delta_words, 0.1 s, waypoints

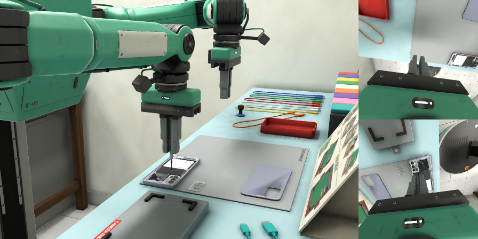R -17 265 767, 0 100 0, -92 0 40, 8. L 120 205 1019, 0 100 0, -40 0 -92, 8. Base. Camera 337, 0 26 97, 100 0 0

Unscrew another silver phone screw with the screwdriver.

R right 1 away 2 cw 30 close 8 L down 1 tipaway 0 open 1 B500500500
